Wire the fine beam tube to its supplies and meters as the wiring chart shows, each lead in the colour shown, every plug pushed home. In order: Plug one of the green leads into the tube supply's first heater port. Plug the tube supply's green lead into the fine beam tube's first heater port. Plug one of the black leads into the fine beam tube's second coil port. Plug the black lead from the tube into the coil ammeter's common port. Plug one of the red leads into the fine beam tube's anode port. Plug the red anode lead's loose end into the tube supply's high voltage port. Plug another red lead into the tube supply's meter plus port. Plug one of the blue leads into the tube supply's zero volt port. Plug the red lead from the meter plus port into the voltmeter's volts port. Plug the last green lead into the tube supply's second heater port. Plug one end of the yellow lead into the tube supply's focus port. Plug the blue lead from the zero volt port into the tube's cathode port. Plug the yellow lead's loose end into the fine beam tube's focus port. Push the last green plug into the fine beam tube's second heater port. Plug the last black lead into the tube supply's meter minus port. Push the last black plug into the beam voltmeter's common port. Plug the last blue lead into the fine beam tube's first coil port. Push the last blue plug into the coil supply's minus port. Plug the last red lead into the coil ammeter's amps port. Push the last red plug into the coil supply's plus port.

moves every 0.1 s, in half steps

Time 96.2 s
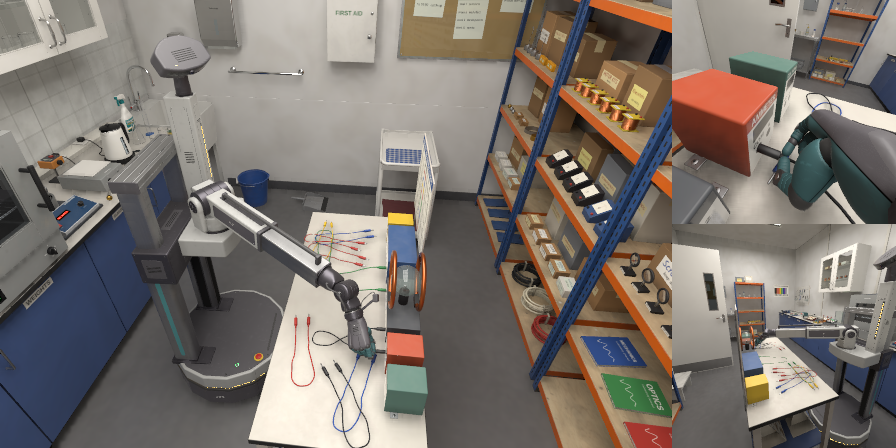C536 R536784451547588496490500400000t517538603i520554601m507532575r492529568l482531561e493739497

R496494500t500489502i497516504l500500506
R491478501t501492502i499508502r500501503l500500502
R482468502t500497500m499501503r500501503l500501502
R470464505i500499500m499501503r500501503l500501502
R467468504r500501503l500501505
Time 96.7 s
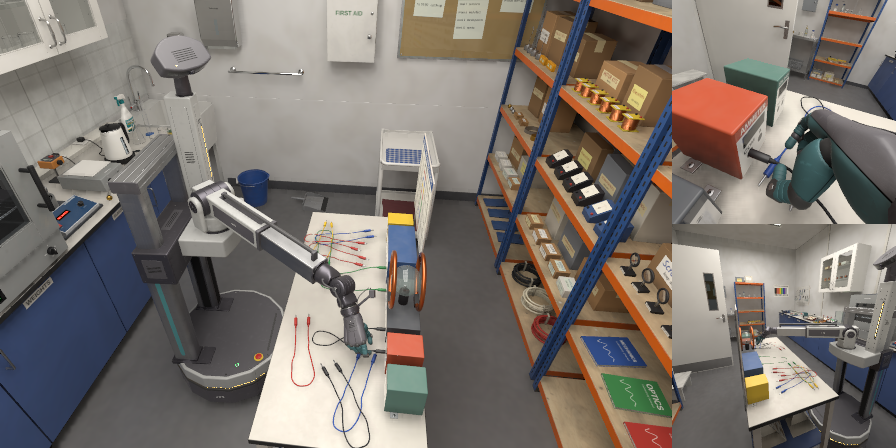C536 R532779451547588495490500401009t518528605i518568605m506534583r491531576l482532567e489733497

R474476504m500501503
R485488502m500501503r500500501l500500502
R494496502l500500501
Rm500501501
hold
hold
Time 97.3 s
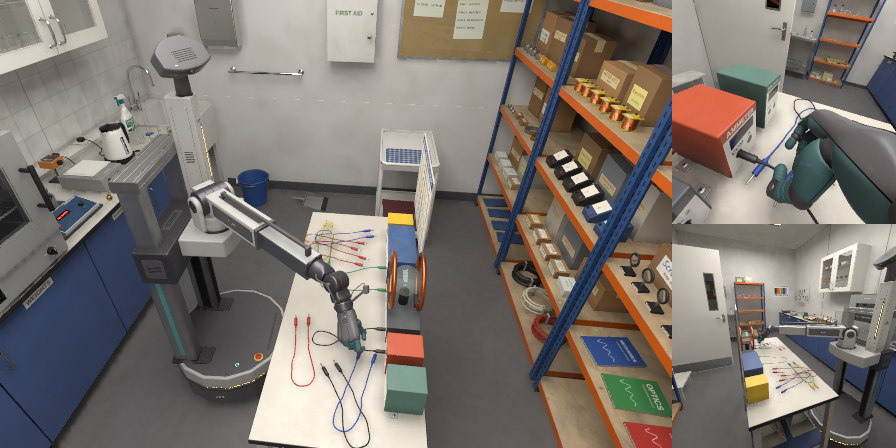C536 R527775451547588496490500401009t517528604i518568605m506536586r491531579l482532570e485730498

R499500524500502500500
R498500553498504501500
R496502588499506503500
R494502613501510502500
R492500626501510502500
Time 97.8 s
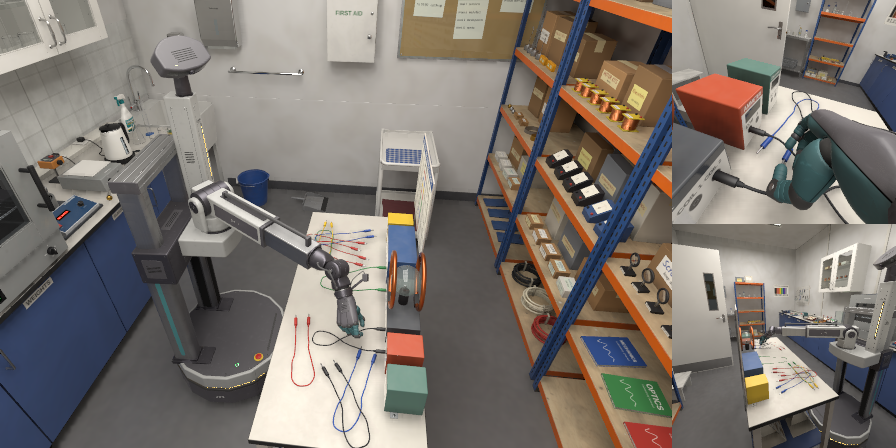C536 R526775465546589493486500401009t517528604i518568605m506536586r491531579l482532570e484731515

R493502627502510503500
R494502629502510503500
R494502629501510502500
R493502630501510502500
R493502630502510503500
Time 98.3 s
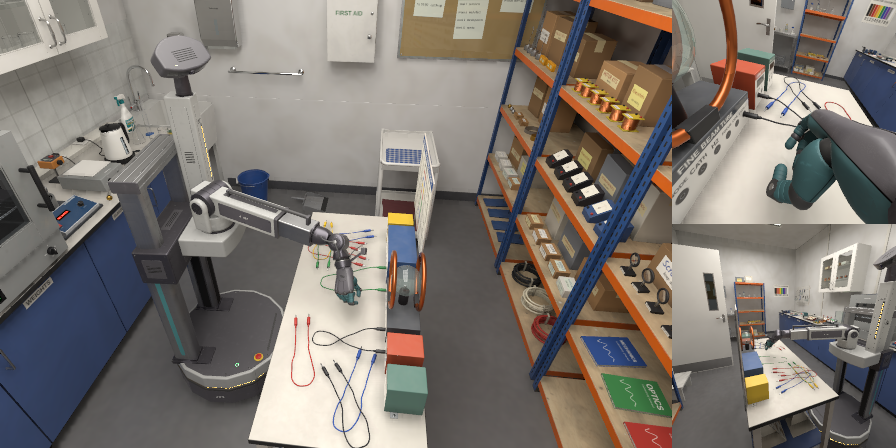C536 R523775504544589488475500403009t517528604i518568605m506536586r491531579l482532570e482730548

R494502629502508503500
R494502629502508503500
R494500629502510503500
R493500627502510503500
R493502627502510503500
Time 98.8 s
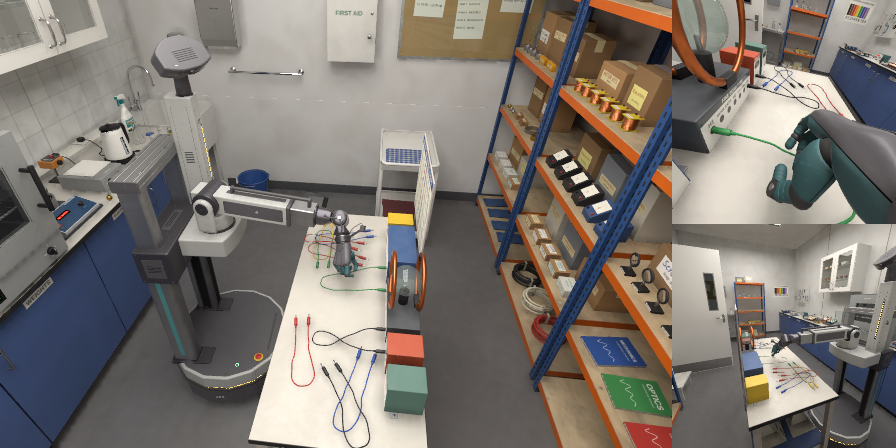C536 R520775539541590484466499406009t517528604i518568605m506536586r491531579l482532570e482730578

R494502629504510502500
R494502629504508502500
R494504629505508504500
R495510626503508505500
R494514622502506503500
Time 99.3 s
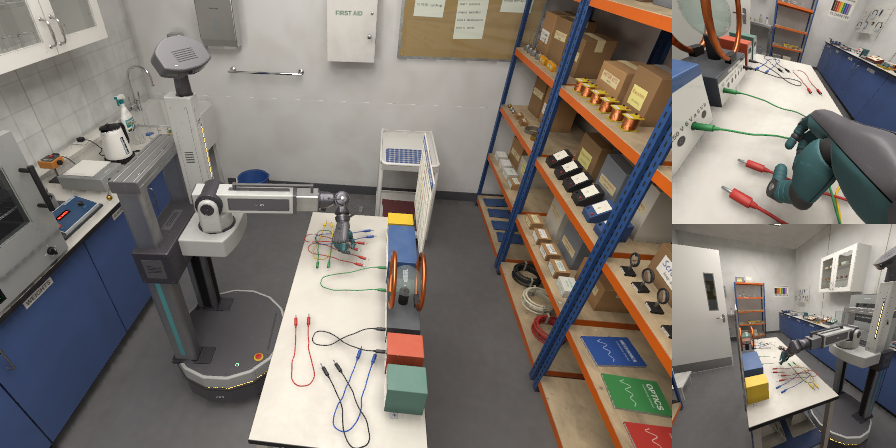C536 R518776571538591482458500409009t517528604i518568605m506536586r491531579l482532570e483730608

R494520610503504501500
R495522593
R498518568
R501514542
R502508518
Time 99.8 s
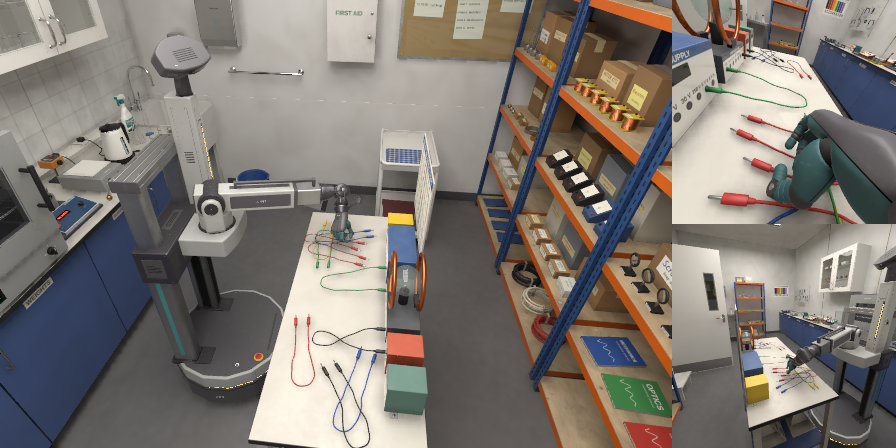C536 R516781597537591482456500410009t517528604i518568605m506536586r491531579l482532570e483734626

R502502503
R502500499501500502500
hold
hold
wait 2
R502500496
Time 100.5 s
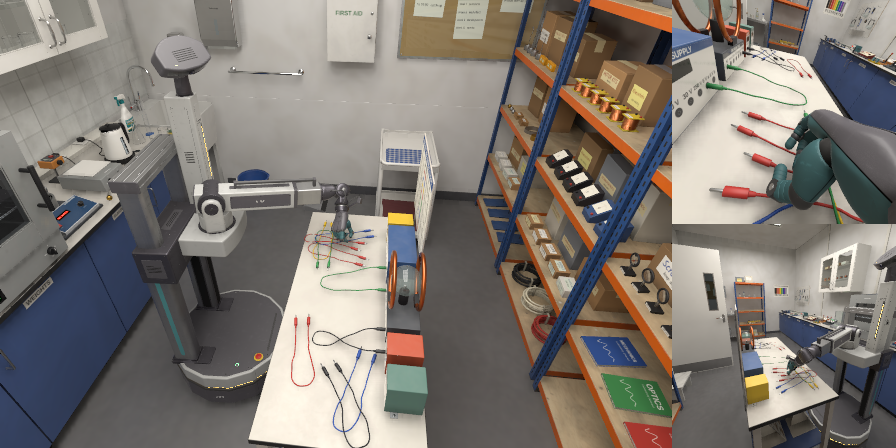C536 R516781597537591482456500410009t517528604i518568605m506536586r491531579l482532570e484734627

hold
hold
hold
R508512490500500496500t500503500i500497500
R518526484500498493500t500503499i500497499r500500498l501500500
R525536479501498490500t500501500i500499500r500500499
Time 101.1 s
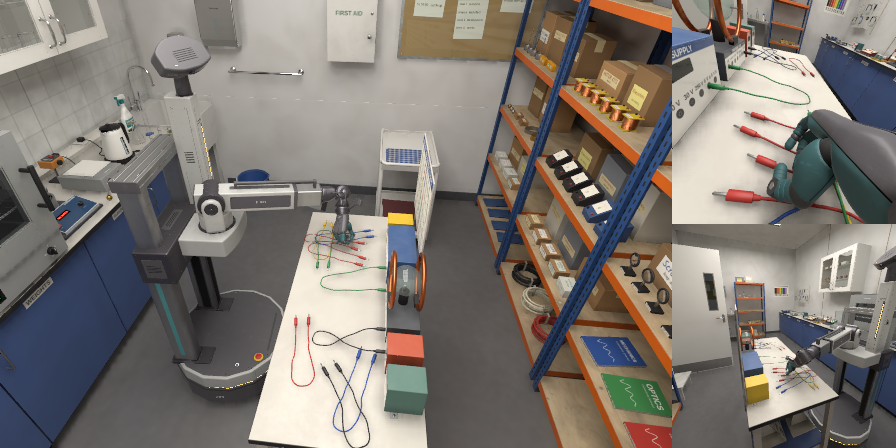C536 R518784595539590482457501410007t517530604i518566605m506536586r491531579l482532570e484737625

R525540479501498490500t500501499i500498499
R516536485t501505498i501494498m500499497r500499497l500500498
R507532493501500497500t501500500i500500501m500500501r500499500l500500501
R503526498t500499501i500501501r499500500
R502520499m500501502r500500501
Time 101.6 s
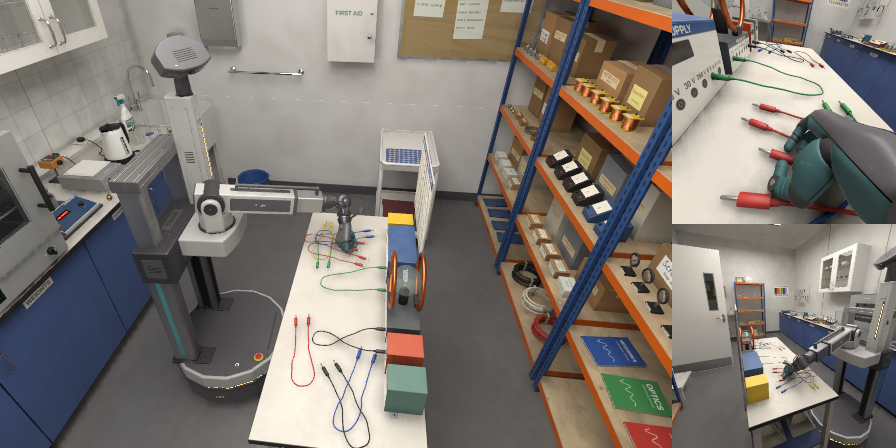C536 R522792592544588482457503410002t518532603i519562603m506536586r491531578l482532570e486744623

R500518500t499500501i499500502l500501501
Rt499504501i500497501
hold
Rt498504501i500498502
Rt498501501
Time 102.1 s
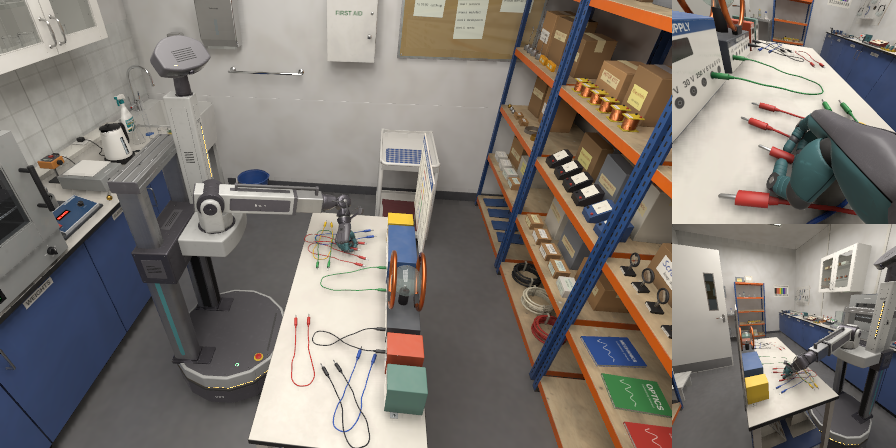C536 R522792593544588483458504410000t520533603i519558602m506536587r491531579l482532570e485745623

Rt498504499i500498500m500500499r500500498l501500499
Rt499508497i501494498m500498496r500499496l501499496
Rt499511496i502491496l502499496
Rt499510496m500498496r500499496l502499496
Rt499510496i501490496m500498496r500499496l502500496
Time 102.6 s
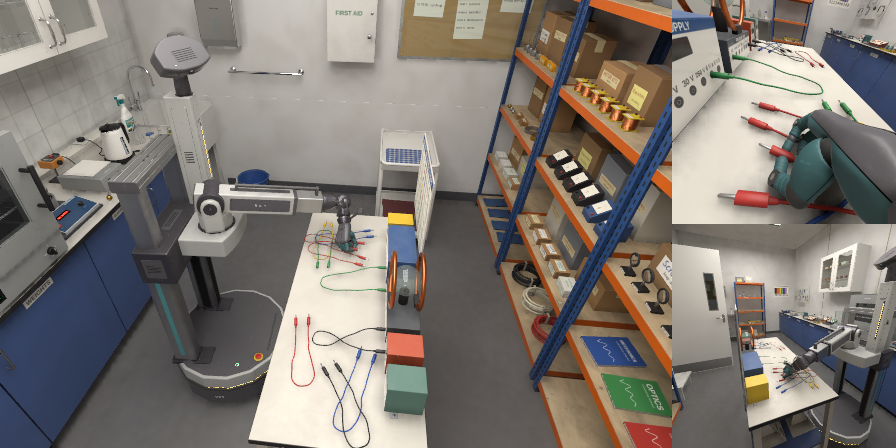C536 R522793593544588483458503410000t521536603i522558602m506535583r491531576l483531566e486745623

Ri499490495m500498496r501499496l501499496
Rt498510495m501499496r501499496l501499496
Rm501499496r500499496l501499496
Rm500499496r500499496
Rm500499496r500499496l500500497
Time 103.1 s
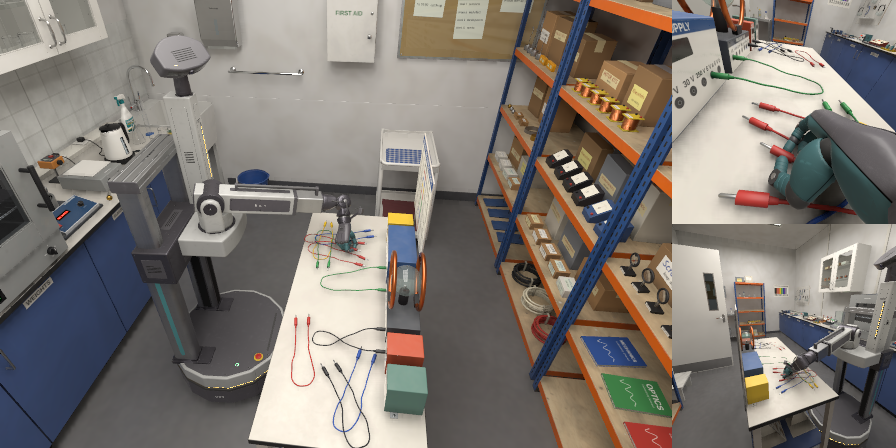C536 R522793593544588483458504410000t520537603i519557602m507533577r492529570l484530560e485745623

Rm500499496r500499496
hold
R503504498m500500497r500500496l500501499
R502484499500500500500
R500454500497500495500
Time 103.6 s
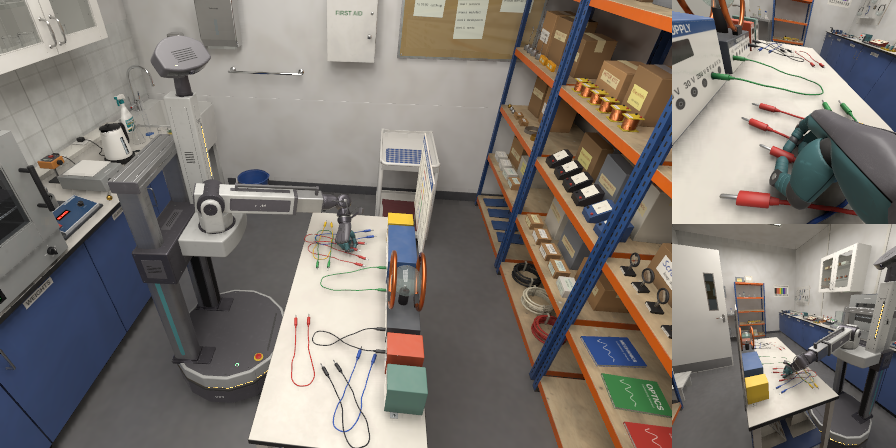C536 R522791593544588483457504410000t519537604i519558603m507532572r492528566l483531557e485743623

R492422503491504486500t499506496i501493496m500500497r500500497
R488400503488506477500t500505497i501494497
R485384507486506474500t500506496i501493496
R484378508485506472500t500507496i501492496
R481376507483506473500t500508495i502491495r500501498
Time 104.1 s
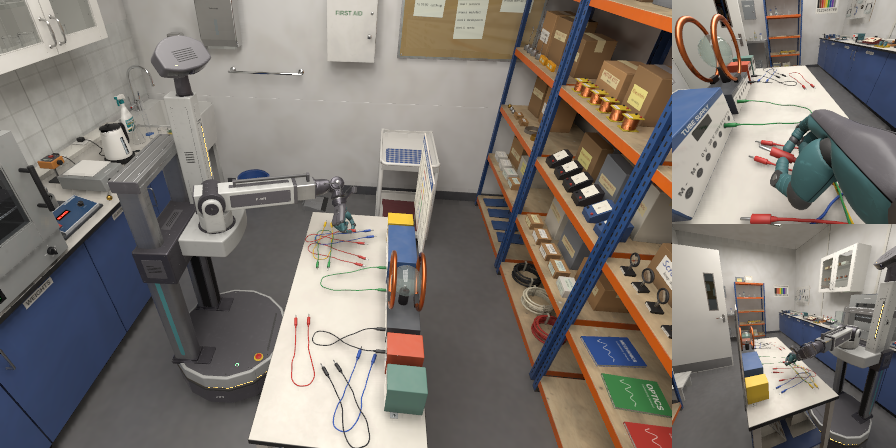C536 R519763594559575472454503411000t518537604i519558603m507532569r492528565l483531556e476726627

R478376509483504473500t500509494i502490494
R474376512483504473500
R471378514484504475500
R469378515485506476500i502491495
R467380516486504478500
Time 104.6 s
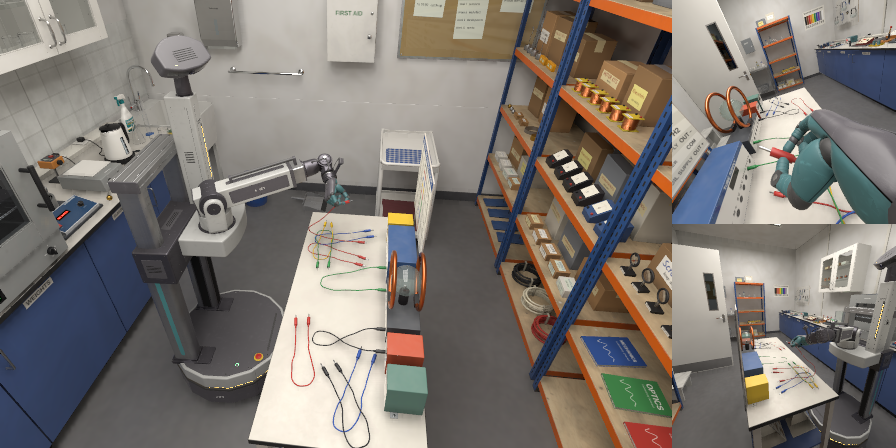C536 R513732597572557461452501412000t518537604i519558603m507532569r492529564l483531556e464707634

R467380516486502478500
R466380514487504480500
R465380515488504481500
R467378516489502483500
R468376513490502485500
